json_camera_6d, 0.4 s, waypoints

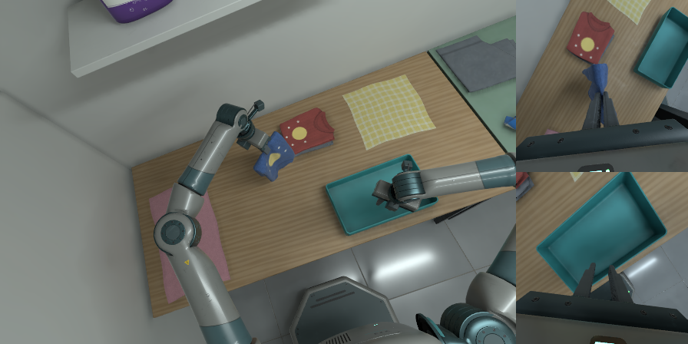R 450 114 1026, 17 29 94, 88 39 -28, 32. L 26 -80 1035, 38 27 89, 77 44 -46, 7. Base. Camera 1207, -20 -36 -91
{"right": {"position": [0.450, 0.114, 1.026], "rotation": [0.444, -0.876, 0.188, 0.880, 0.386, -0.278], "gripper": 0.032}, "left": {"position": [0.026, -0.080, 1.035], "rotation": [0.513, -0.858, 0.043, 0.771, 0.438, -0.462], "gripper": 0.007}, "base": [0.000, 0.000, 0.000]}

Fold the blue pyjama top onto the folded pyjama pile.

{"right": {"position": [0.450, 0.114, 1.025], "rotation": [0.444, -0.876, 0.188, 0.880, 0.386, -0.278], "gripper": 0.032}, "left": {"position": [0.064, -0.096, 1.031], "rotation": [0.300, -0.951, 0.079, 0.770, 0.192, -0.609], "gripper": 0.006}, "base": [0.000, 0.000, 0.000]}
